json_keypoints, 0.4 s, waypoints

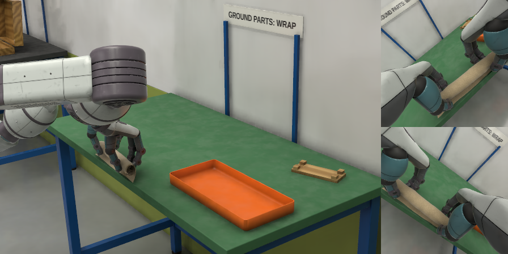R 623 -193 839, 3 -1 -100, 100 -6 3, 20, tips 25 34 153, 34 77 155, 7 73 155. L 659 -36 838, 4 -2 -100, -94 33 -4, 22, tips 26 -31 154, 33 -75 156, 11 -72 155. Base. Camera -252 -1573 1536, 60 73 -34, 76 -65 -4
{"right": {"points": [619.6, -192.5, 959.1, 603.0, -192.1, 838.5, 643.2, -194.5, 839.7], "thumb": [24.5, 34.5, 153.4], "index": [33.6, 76.9, 154.8], "middle": [7.4, 73.3, 154.9]}, "left": {"points": [654.5, -33.4, 958.1, 638.8, -28.6, 837.4, 678.8, -42.8, 839.0], "thumb": [25.7, -30.7, 153.9], "index": [33.3, -74.8, 155.6], "middle": [11.4, -72.3, 155.2]}, "base": [0.0, 0.0, 0.000]}

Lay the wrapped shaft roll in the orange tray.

{"right": {"points": [623.7, -193.6, 968.6, 614.7, -193.8, 848.2, 639.9, -195.2, 849.0], "thumb": [26.2, 73.5, 137.9], "index": [30.9, 57.6, 147.9], "middle": [7.1, 55.1, 145.6]}, "left": {"points": [658.3, -33.8, 967.1, 649.4, -31.3, 846.6, 675.5, -40.6, 847.7], "thumb": [26.1, -74.1, 137.9], "index": [29.9, -52.7, 147.3], "middle": [7.7, -52.5, 145.9]}}
